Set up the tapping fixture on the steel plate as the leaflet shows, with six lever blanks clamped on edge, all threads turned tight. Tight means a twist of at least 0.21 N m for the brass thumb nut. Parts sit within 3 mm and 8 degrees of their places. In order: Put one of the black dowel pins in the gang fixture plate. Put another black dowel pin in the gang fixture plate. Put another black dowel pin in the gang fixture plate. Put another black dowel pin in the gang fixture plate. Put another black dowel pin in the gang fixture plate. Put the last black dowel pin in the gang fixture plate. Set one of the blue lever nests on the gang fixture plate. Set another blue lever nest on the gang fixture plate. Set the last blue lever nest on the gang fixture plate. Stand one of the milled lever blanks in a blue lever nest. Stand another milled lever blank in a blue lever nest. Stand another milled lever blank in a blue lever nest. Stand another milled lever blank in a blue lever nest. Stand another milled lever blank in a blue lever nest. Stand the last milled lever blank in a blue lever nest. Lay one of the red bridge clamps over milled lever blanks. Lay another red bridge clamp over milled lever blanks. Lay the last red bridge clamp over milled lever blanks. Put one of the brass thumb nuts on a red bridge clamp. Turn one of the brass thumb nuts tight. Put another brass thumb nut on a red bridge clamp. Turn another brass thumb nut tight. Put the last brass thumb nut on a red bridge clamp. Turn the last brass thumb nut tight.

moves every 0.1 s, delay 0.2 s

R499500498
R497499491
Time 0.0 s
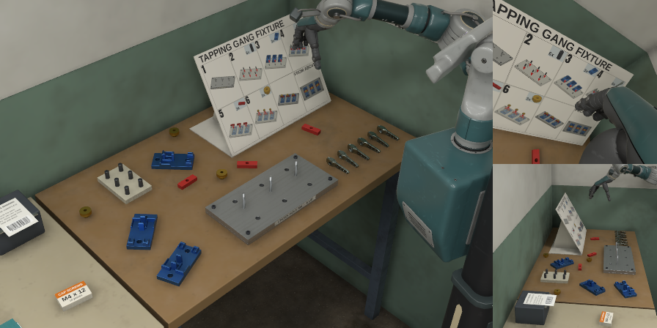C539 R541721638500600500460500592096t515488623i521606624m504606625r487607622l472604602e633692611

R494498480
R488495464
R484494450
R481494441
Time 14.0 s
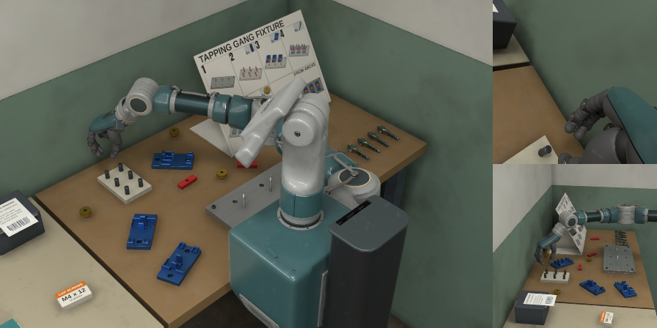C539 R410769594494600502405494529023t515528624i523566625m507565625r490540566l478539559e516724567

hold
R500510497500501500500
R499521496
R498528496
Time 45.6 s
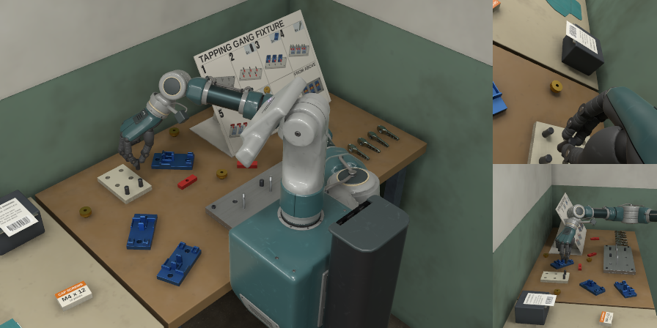C539 R435766583494600498410493457003t515539624i524556625m506558625r490541557l479540552e537729573

R561502488500479499500t500504499i499499500m501497499r500501500l500500501e542505500
R561501489500478499500t500505499r500500501e540503498
R561501489499478499500t500506498i499498499m500496498e538501497
R562501489499479499500m500497498e539500495
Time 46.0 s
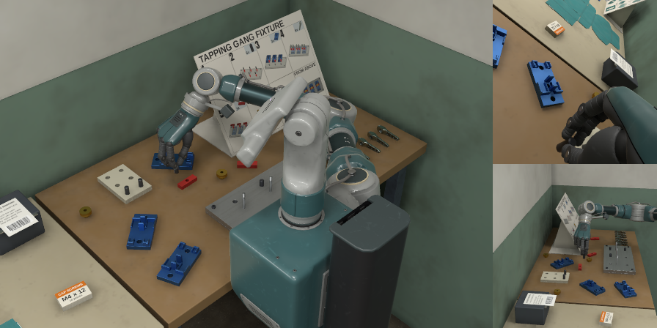C539 R460765579494600497426493433004t515538624i524556625m506558625r490542557l478541552e556730574

R561501489500479499500t500504498i500499499e539499493
R562501489500479499500e537497492
R561501489500478500500t500508498i499497499m500495498e537496490
R561501489499478500500t500510497i499496499r500501499l501500499e538493488
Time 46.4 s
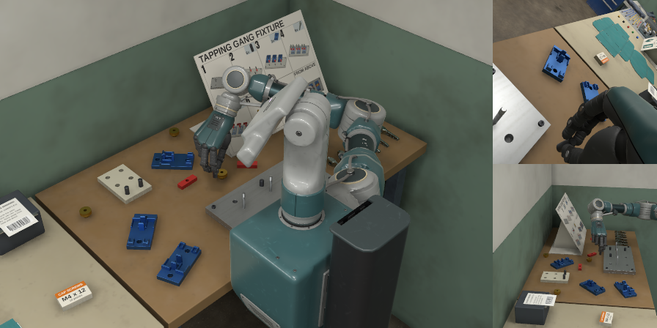C539 R485766575495600495449493414004t515538624i524557625m506558625r490542558l478541552e572730572

R560504489499479499500m499494498e535494487
R557507490500480499500r500501498l500501499
R548514492500483499500t500508497
R537520493500487499500i499497499m500495498
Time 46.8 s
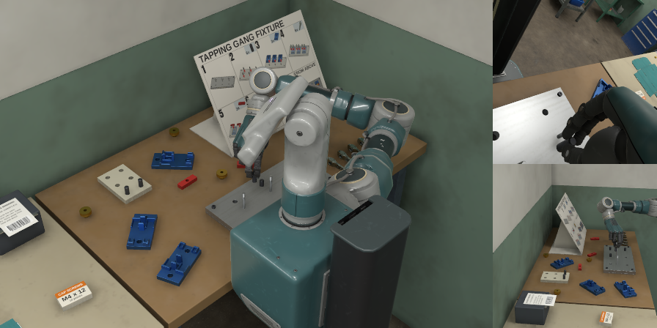C539 R510766571497600493477493403003t515539624i524556625m506558625r490542557l478541552e588727568

R522523495500492499500t500507498
R510520497
R502512499
Ri500498499m500496498
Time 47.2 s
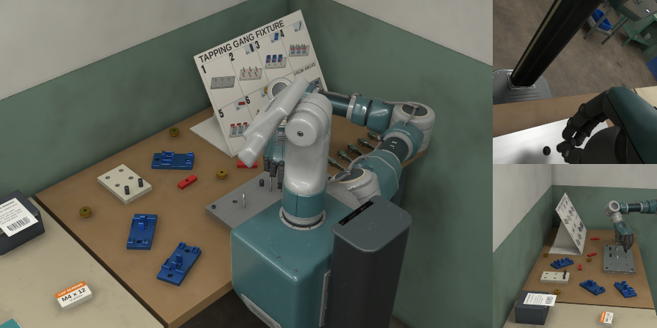C539 R526773568498600493495493400003t515539624i523556625m506557625r490543556l478542551e597726563

Rt500506498
hold
hold
R500501499499500500500
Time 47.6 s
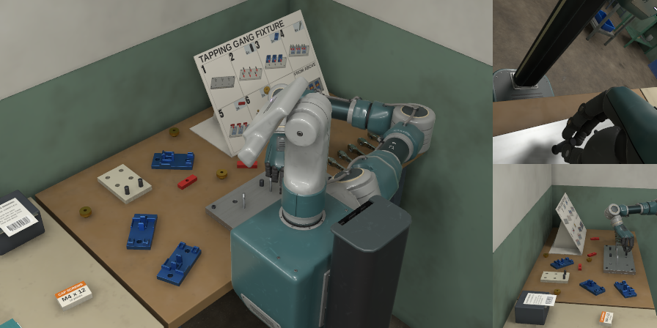C539 R527776569498600493496493400003t515538624i524556625m506557625r490543556l478542551e597727563

R500502499498499500500t500507498
R500504499
R500506499499500500500
R500507499
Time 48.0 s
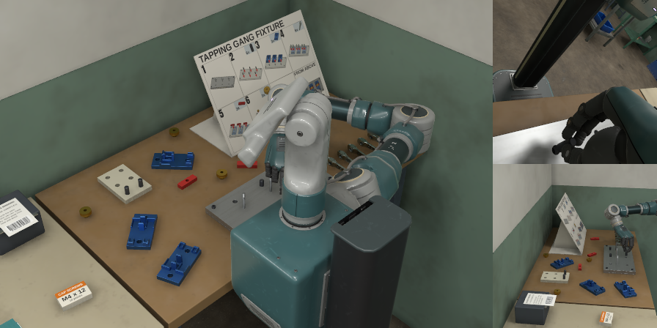C539 R527777569498600491496491400003t515538624i524556625m506557625r490543556l478542551e597727563

R500507499
R500508499
R500510499
R500507498
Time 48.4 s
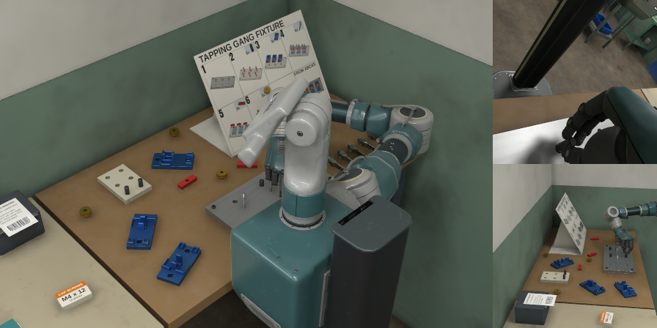C539 R527780569498600490496490401003t515538624i524556625m506557625r490543556l478542551e596728563

hold
hold
hold
R500500499t500503499i500499500m500498499
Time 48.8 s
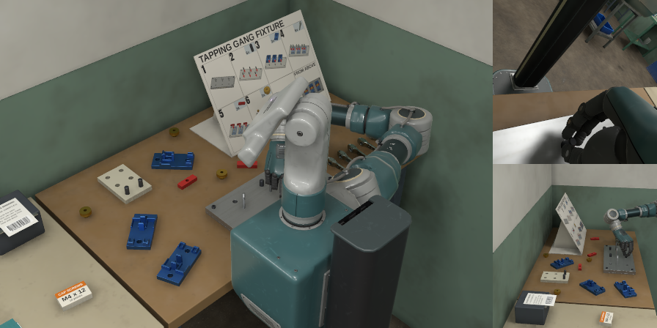C539 R527783568498600490496490401003t515538624i524556625m506557625r490543556l478542551e596729563

Rt500501500i500499500m500499500
R500499499t500499500i500501500m500501500
Rt500498500i500502500m500502500
R500498499t500498500i500503500m500503500
R500496499t500497500i500503500m500503500
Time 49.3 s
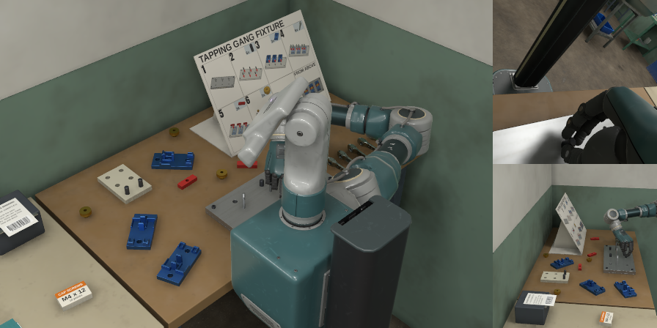C539 R527783569498600490496490401005t515537624i524557625m506558626r490543556l478542551e596729563

R500487499t500492500i500507500m500506500r500499502l501498502
R499476499r500498506l500499503
R492466499500503500500r500499505l501498505
R482462501500506500500r500499503
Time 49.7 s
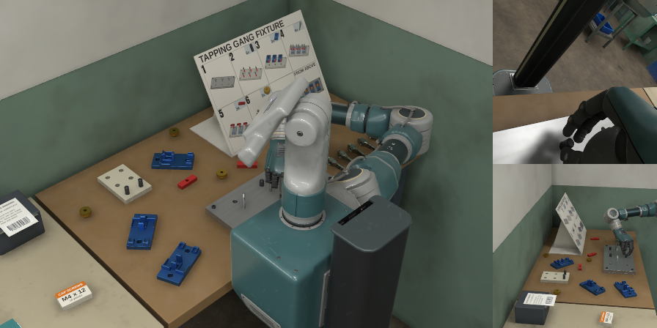C539 R527781569498600490496490401013t515533624i524561625m506562625r490543556l478542552e596728563

R467468504500510500500r500500502e480498511
R453478507500514500500r500500502l500500502e470499515
R443488508500518500500r500500502e465504515
R440495509501519500500r500500502l500500502e462506514
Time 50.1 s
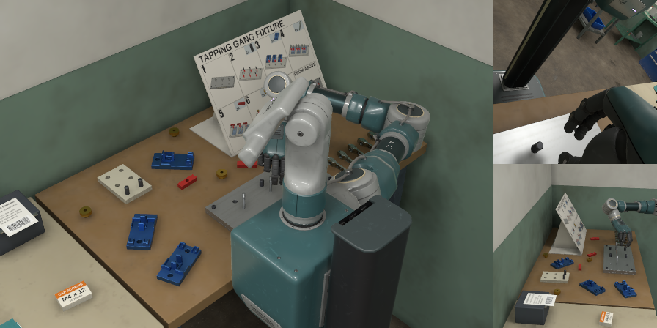C539 R520767570498600491489491401022t515528624i524565625m506566625r490541562l479540556e592727565

R439498509501520500500r500500502
R439499509501520500500
R439499509501520500500l501500501
R439500509501520500500r500499501
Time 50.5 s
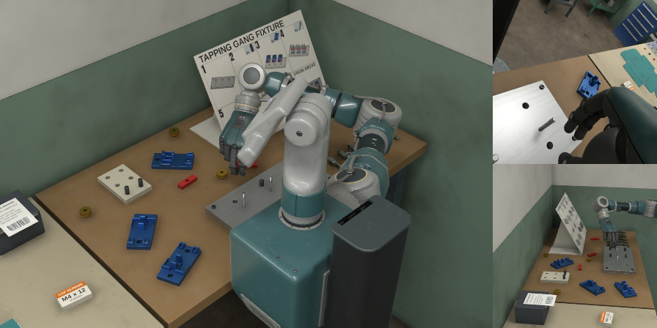C539 R496764574497600492464491407022t515528624i524565625m506566625r490541564l478539558e577729571

R439500510501520500500
R439500510501520501500e458499503
R439500510501519501500e457496501
R439501509501519500500e456496498
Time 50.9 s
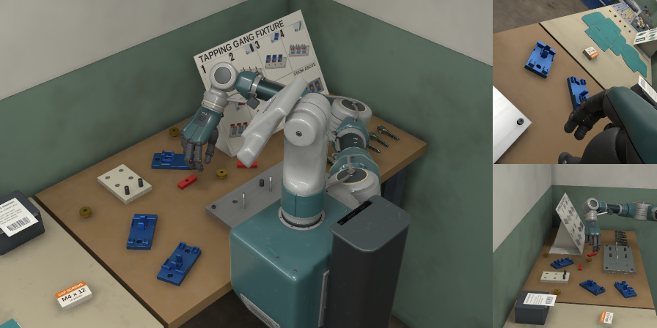C539 R471764578496600494439493421022t515528624i524565625m506566625r490540566l479539559e560730574

R442505509501519500500e456499496
R446511508501518500500e458500494
R457520507501514501500
R469526505501510501500
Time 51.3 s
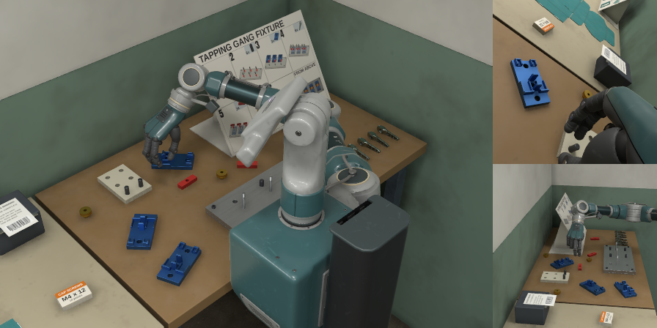C539 R446765582495600495421494440022t515528624i524565625m506566625r490540566l479539559e541728574

R484527503501506500500
R494523501
R500513499
hold
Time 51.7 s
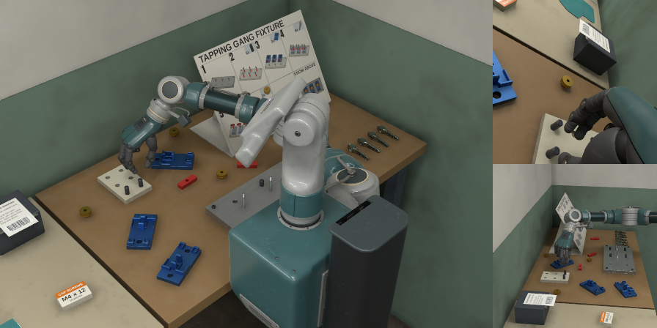C539 R432774585495600496412494452022t515528624i524565625m506566625r490540566l479539559e531731571

R500500498
hold
R500500499
hold
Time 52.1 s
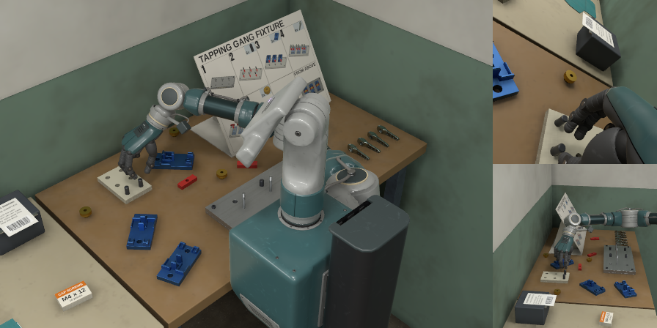C539 R432777585495600497412494453022t515528624i524565625m506566625r490540566l479539559e531733571

hold
R500500499
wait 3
R500506498
R500512499t500502500i500499500m500497500
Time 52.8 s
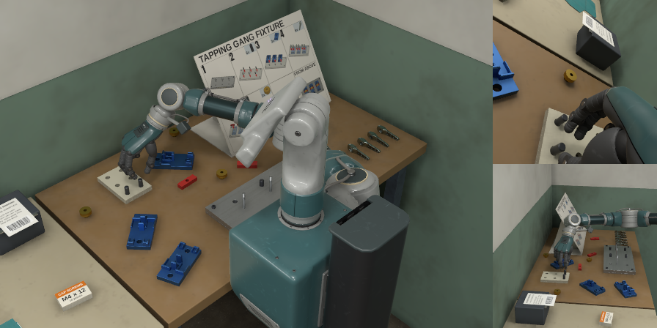C539 R432778585495600497412494453022t515528624i524565625m506566625r490540566l479539559e531733571

R501516499t500505500i500496500m500495500
R500513499500500501500m500495500
R500508498t500504500i500496500m500495500
Rt500504500i500496500m500495500
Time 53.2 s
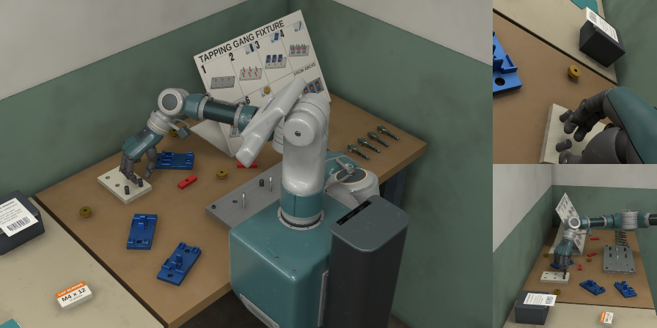C539 R432782585495600497412494453017t515531624i524563625m506562626r490540566l479539559e530735570

Rt500504500i500496500
Ri500496500
Rt500503499i499499500m500497499
Rt500507498i499498499m500495498r500500497l500500498
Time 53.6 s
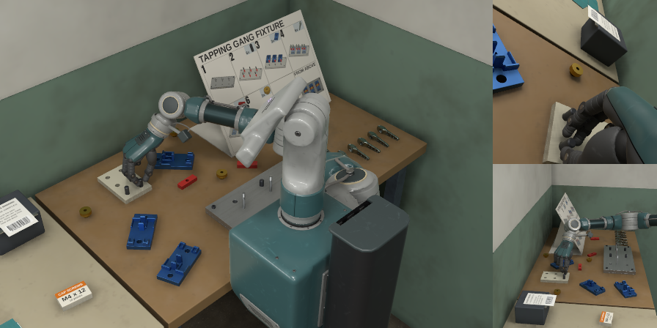C539 R432784585494600497412493453007t515536624i524558625m506557626r490540566l479539559e531736570

Rt500504499i499500500m500497499
Rt500504499i500498500m500497499r500500497l500500497
R500498499t500506498i500497499m500496498r500500497
R501488499r500500497l501500498
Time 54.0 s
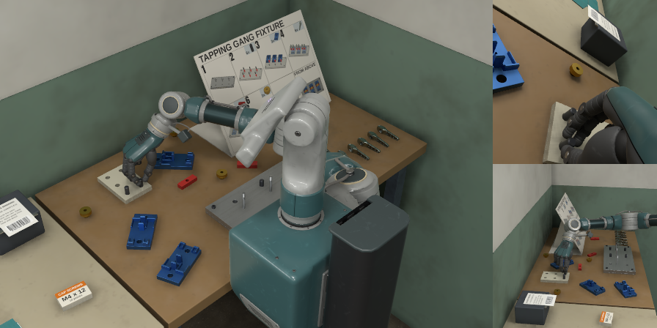C539 R432784585494600497412493453005t516537624i523558625m506556626r490540563l479539558e531736570

R502478498m500495498r500500497l501501498
R512471495r500500497l500501498e513485507
R525473491r500501498l500500498e529487509
R541482487t500507498r500501498l500500498
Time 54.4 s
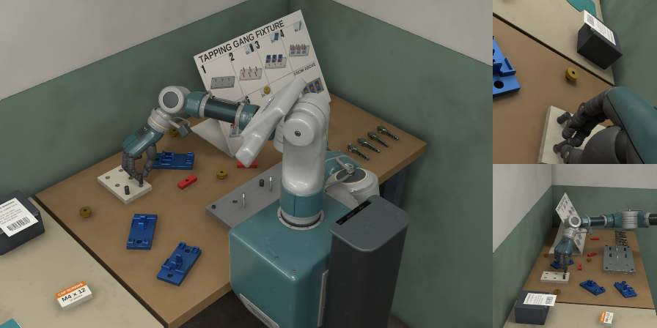C539 R433778585494600497412493453004t516537624i524557625m506556625r490540560l479540555e531735571

R551493484t500508498l500501498
R556500483t500509497i499497499r500501498
R555501483500501500500m500494497l500501499
R555502483r500501499l500501499
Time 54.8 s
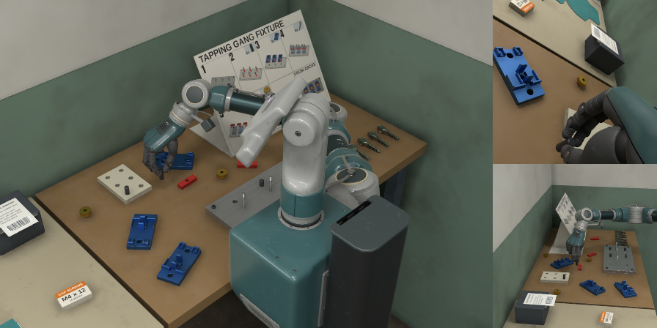C539 R450772580494600498412493453004t516537624i524557625m506556625r490541558l478541552e548732574

R556503483t500507498m499495498r499501499e558495491
R556502483e558493487
R555502483e555490484
R550502484
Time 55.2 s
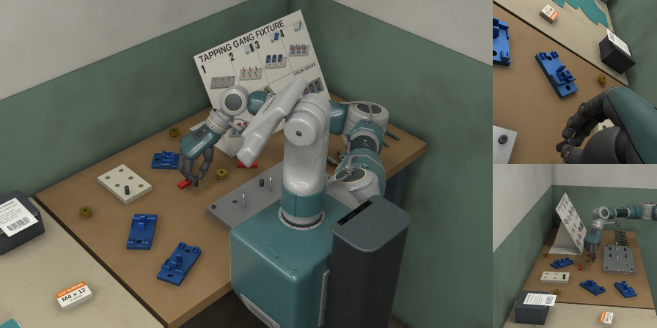C539 R473773574494600498412493454004t516537624i524557625m506556625r490542556l478542551e572731572

R543503486
R530507490500500500500t499507498r500501500
R518509494t499504499i500499500m500497499
R507507497r500500501l501499501
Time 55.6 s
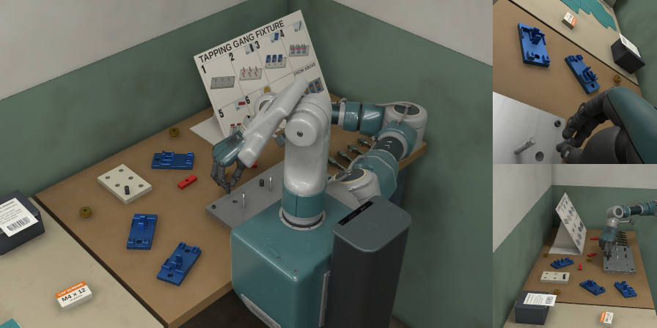C539 R492774568493600498412493454004t516537624i523557625m506555625r490542556l478542551e593727565

Rr500499502
Rl501499502
Rt499504499m500497499r500500502
Rt499503499r500500502l500499502
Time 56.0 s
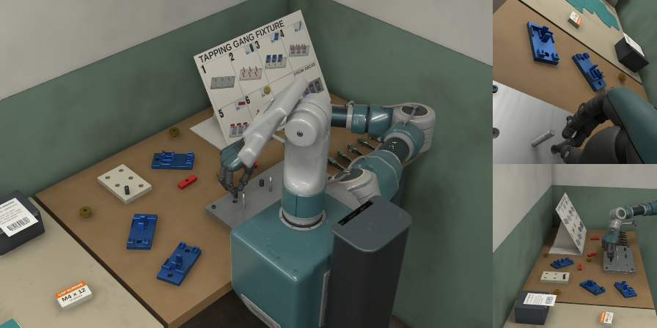C539 R495777567493600498412493454004t516537624i524557625m506556626r490542558l479541552e597726563

hold
R500500498i500499500
R500501498499500501500
R500503498m500498499r500500501
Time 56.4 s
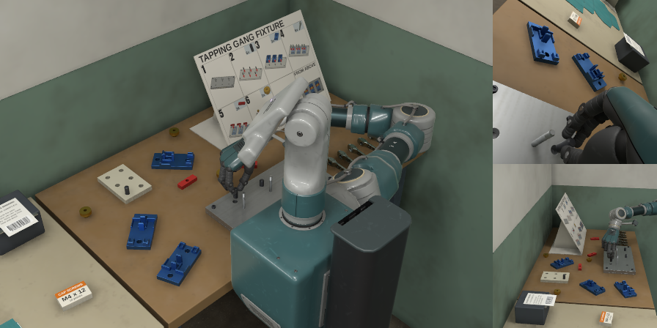C539 R495776567493600498412493454005t515537624i524557625m506555626r490542560l478540554e597726563

R500506499l501500501
R500507499t499503499
R500507499i499500500r500499501
R500507499t499502500l500500501
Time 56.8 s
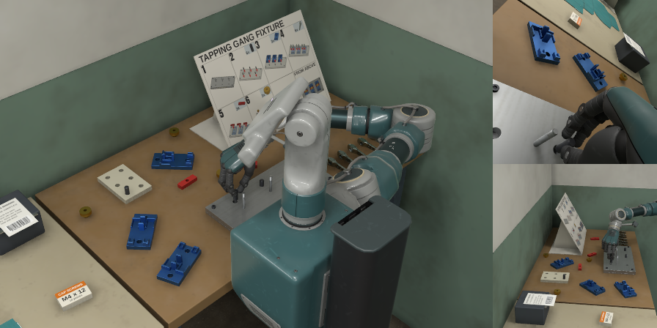C539 R495778567493600496412492454005t515537624i524557625m506556626r490542561l479540555e598727563

R500510499
R500509498t499503499r500500501
R500505498t499502499i501500500
Rm501499499
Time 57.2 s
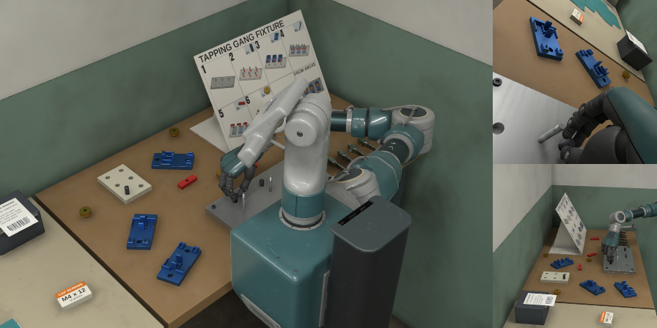C539 R495782567493600496412492454005t515536625i523557625m506556626r490541562l478540556e597728563

Rr500500501l501500501
hold
Rt500501500m500499500
Rt500499500r500500499l500500499
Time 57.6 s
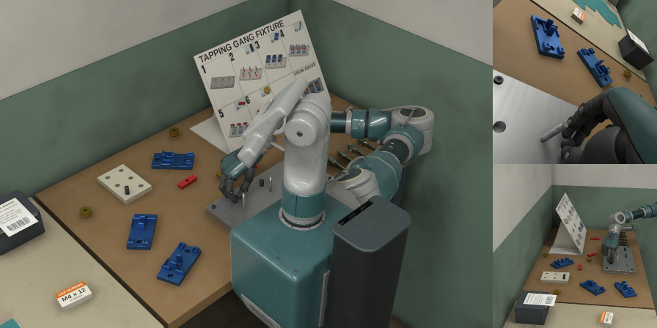C539 R495783567492600496412492454006t515536624i524558625m507556626r490541563l479540557e597728563

Ri500501500m499500500r500500499
Rt500498500i500502500m499502500
R500499499t500497500i500503500m500503500
R499498499t500497500i500504500m500503500
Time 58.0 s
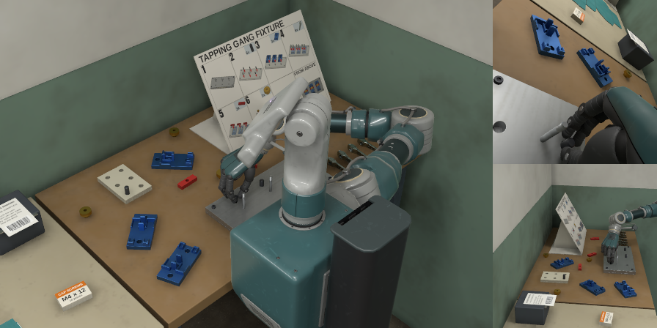C539 R495783567492600496412492454007t515535624i524558625m506556626r490541562l479540556e597728563

R499492499t500493500i500507500m500508500r500500502l500500501
R500481498t500495500l500500502
R493473499i500503500r500500502l500499502
R479471501m500502499r500500502l501499502
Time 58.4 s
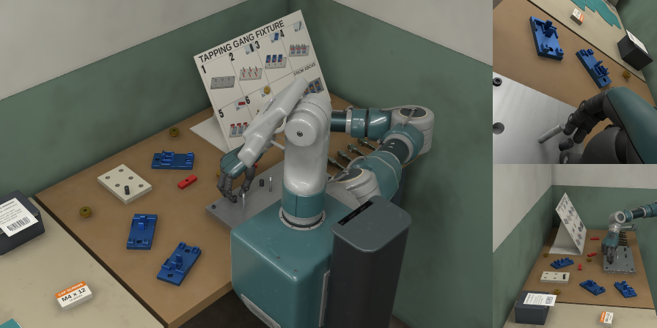C539 R495781567492600496412492454018t515530625i524564625m506563626r490541563l478540556e597728563

R461479505
R447490507r500500502l500500501e451508521
R440499507l500500501
R439502507
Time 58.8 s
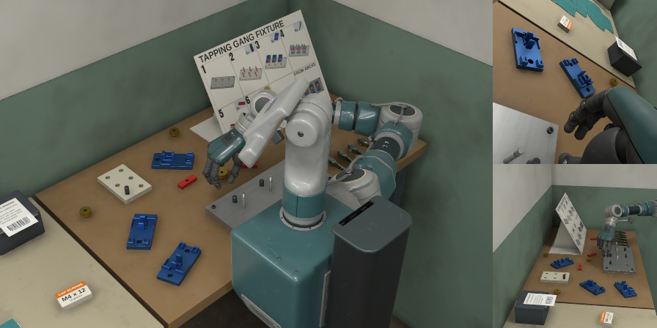C539 R485771569493600496412492454023t515528624i524566625m506566625r490541565l479539559e590728566

R439503507
R439502508501500500500
R439503507e438503503
R439503507e436499499
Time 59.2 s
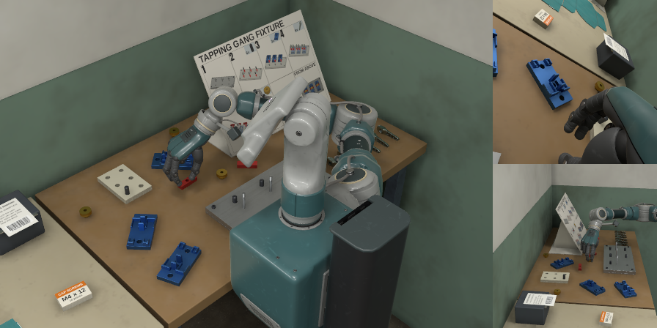C539 R459772572493600496412492454023t515528624i524566625m506566625r490541566l479539560e566732573

R441503508501500500500
R445503507
R456506505
R472510503
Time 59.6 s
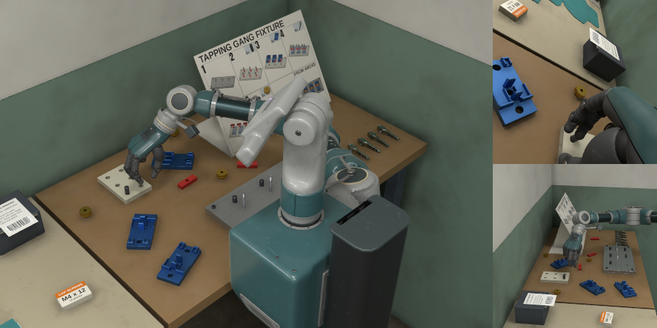C539 R435773576494600496412493453023t515528624i524566625m506566625r490541566l479539560e540732573

R487510502
R496506501
hold
R500500499500500500500
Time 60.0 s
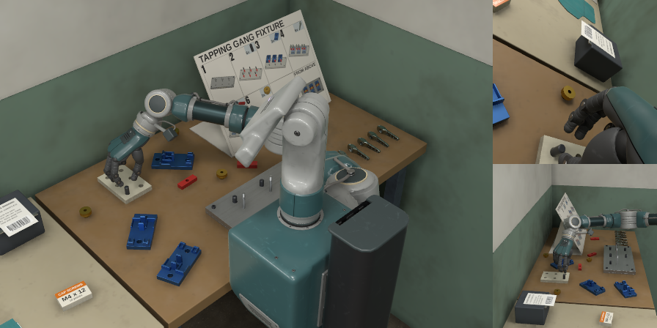C539 R424777577494600497412493453023t515528624i524566625m506566625r490541566l479539560e526733569

hold
hold
R500506498
R500513498t500503500i500497500m500498500
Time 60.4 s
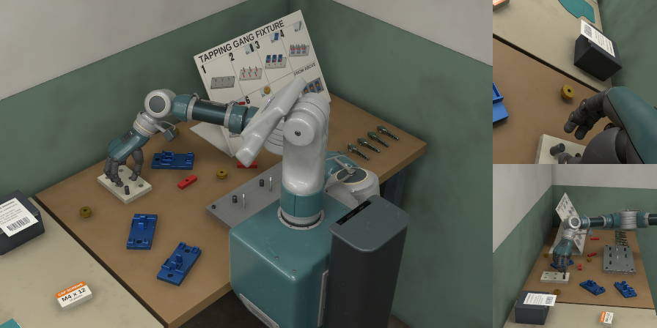C539 R424777577494600497412493453023t515528624i524566625m506566625r490541566l479539560e525734569

R500517499501500499500t500505500i500495500m500496500
R500514499t500505500i500495500
R500508498t500505500i500495500m500496500
Rt500505500i500495500m501496500
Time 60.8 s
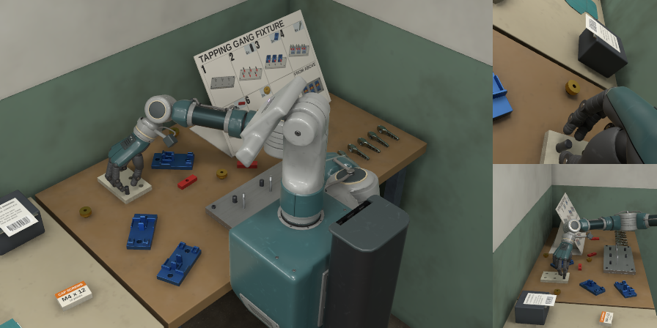C539 R424782577495600497412494453017t515531625i524562625m506564625r490541566l479539560e525736568

Rt500504500m501496500
Rm500496500
Rt500504498i499497499m500498499r500500499
Rt501508497i499496498m499497498r500500497l501500498
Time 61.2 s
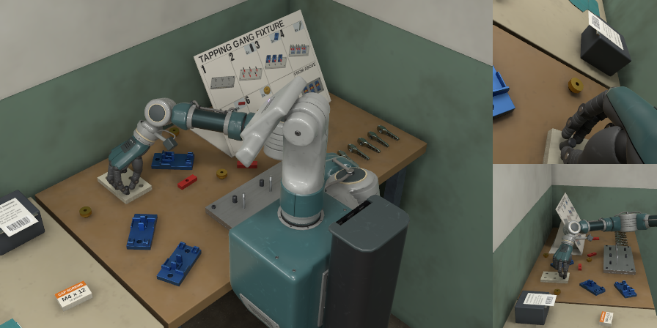C539 R424784577495600497412494453007t515536625i524557626m507559625r490541566l479539560e525737568

Rt500504498i499498499m500500499l501500497
Rt500505499m500499500r500500497
R500498499t500506498i499497499m500497499r500500497l500500497
R500488499r500500497
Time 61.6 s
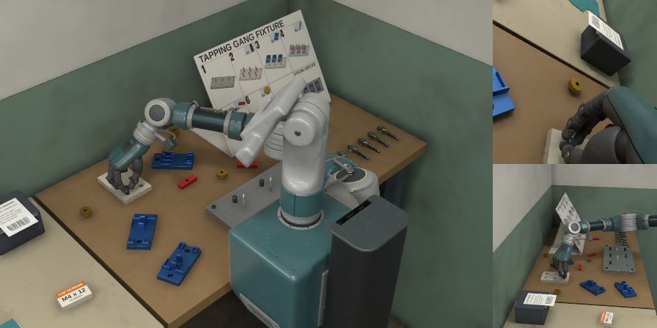C539 R424784577495600497412494453005t515538624i524556625m506559625r490541564l479539557e525737568

R501475498r500500497l500500498
R504462497r500500497l501501498e504482505
R510458495500498500500t501505499l501501498e507479507
R523463492500494500500r500501498e518483509
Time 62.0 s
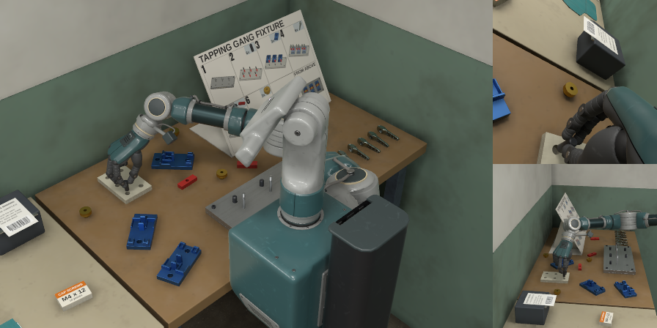C539 R425777577495600498412494453004t515538623i523556625m506559625r490540560l479539555e525735569

R537473487500490500500l500501499
R549483484500487500500
R556491482500485500500t500507497m500496498r499501498l500501499
R558498481500484500500t500509497i499496499l500501499
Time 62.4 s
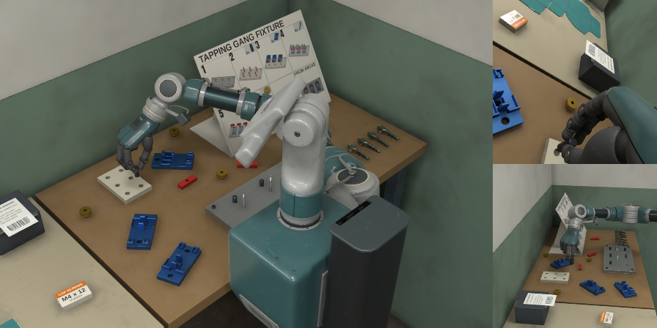C539 R435764574495600497417494445004t515538624i523555625m506559625r491541558l479540553e533728572

R559500481500484499500m500495498e547504502
R558501481500484499500r500501499l500501499e546501500
R558501481499484499500i499495498e545499498
R558501481499484499500
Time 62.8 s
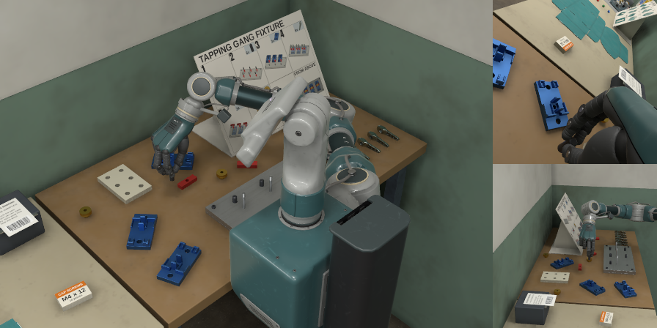C539 R459762567495600497430494428003t515538624i523555625m506558625r490542557l479541552e552730575

R559500481500484500500
R559501480500484500500
R558503481500485499500
R554507482500486499500
